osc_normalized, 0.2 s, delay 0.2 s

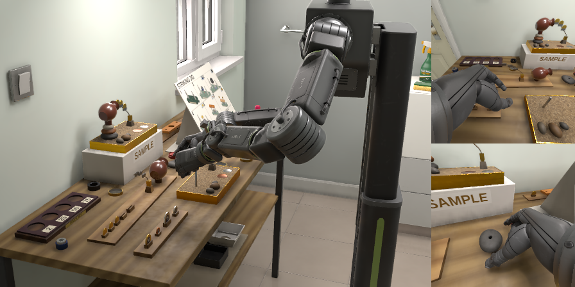R 548 -170 30, 43 47 -77, 74 -68 0, 57, tips 13 -9 103, 13 84 105, 5 36 63, -8 34 56, -17 33 50. L 429 182 137, 15 -62 -77, -97 -24 0, 10, tips 13 -23 104, 13 -55 105, 6 -37 62, -8 -34 55, -18 -33 50. Base. Camera 52 1551 721, 20 -92 -34, -98 -21 0

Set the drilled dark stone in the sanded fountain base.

[0.000, 0.000, 0.000, 0.000, 0.000, 0.000, -0.41, 0.000, 0.000, 0.000, 0.000, 0.000, 0.000, 0.000, 0.000, 0.000, 0.000, 0.000, 0.000, 0.000, 0.000, 0.000, 0.000, 0.000, 0.000, 0.000, 0.000, 0.000, 0.74, 0.000, 0.000, 0.000, 0.000, 0.000, 0.000, 0.000, 0.000, 0.000, 0.000, 0.000, 0.000, 0.000, 0.000, 0.000, 0.000, 0.000, 0.000]
